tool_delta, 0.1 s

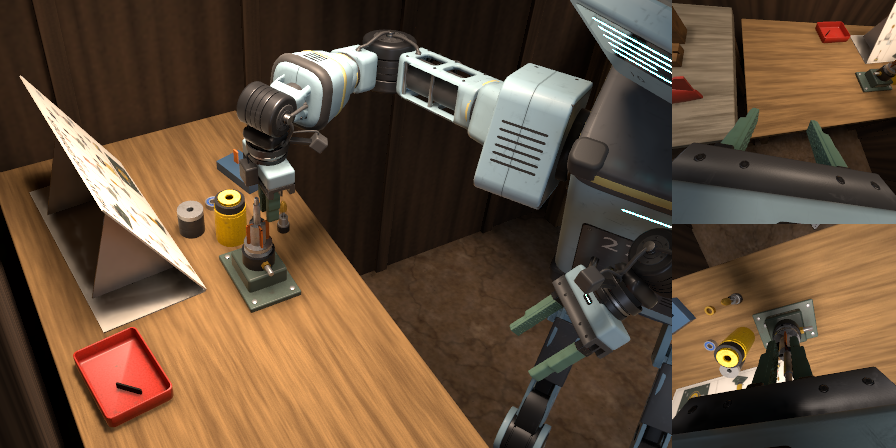R -78 919 1019, 0 100 1, 44 1 -90, 18. L 297 852 678, -70 70 -12, -16 1 99, 68. Base. Camera 1078, 3 68 73, 100 -4 0

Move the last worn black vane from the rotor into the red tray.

R500496500499500482500 B500500500
